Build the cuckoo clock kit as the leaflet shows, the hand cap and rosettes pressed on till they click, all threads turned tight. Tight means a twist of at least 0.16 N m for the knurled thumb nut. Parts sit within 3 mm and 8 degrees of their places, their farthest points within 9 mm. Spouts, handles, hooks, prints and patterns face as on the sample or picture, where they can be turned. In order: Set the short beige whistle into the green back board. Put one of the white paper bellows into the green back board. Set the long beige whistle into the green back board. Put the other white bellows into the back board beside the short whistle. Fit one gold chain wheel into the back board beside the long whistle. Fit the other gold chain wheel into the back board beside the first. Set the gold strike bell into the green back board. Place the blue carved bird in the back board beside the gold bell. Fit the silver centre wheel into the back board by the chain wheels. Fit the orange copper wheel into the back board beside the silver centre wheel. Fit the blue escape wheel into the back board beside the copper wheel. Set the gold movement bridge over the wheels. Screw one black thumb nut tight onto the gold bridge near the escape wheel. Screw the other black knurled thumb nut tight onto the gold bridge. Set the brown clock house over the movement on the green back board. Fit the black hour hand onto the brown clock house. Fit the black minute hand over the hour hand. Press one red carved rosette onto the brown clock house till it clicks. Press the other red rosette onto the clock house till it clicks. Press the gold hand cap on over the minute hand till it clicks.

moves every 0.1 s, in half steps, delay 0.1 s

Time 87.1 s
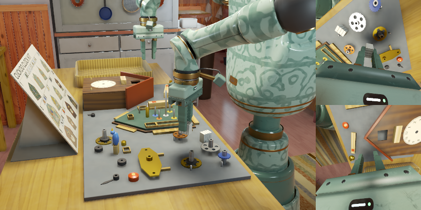C521 R492574577500600499404500471030e520504642 L516593457501600500455500411019e559510407

L456496573502462501500e432482555
L456494573502462501500
L459494573502462501500
L459496573502462501500
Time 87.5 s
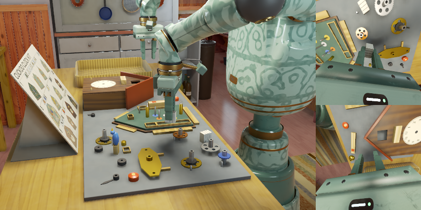C521 R492574577500600499404500471030e520503642 L508592471501600500478500402019e548507416

L458496572502462501500
L458498572502462501500
L459510570502464501500
L465526562500468500500
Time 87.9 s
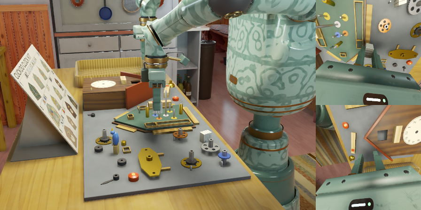C521 R492574577500600499404500471030e520504642 L498592488501600500510500400019e534507434

L476542540500480500500
L490548518500492503500
L499538502500498503500
L501524498
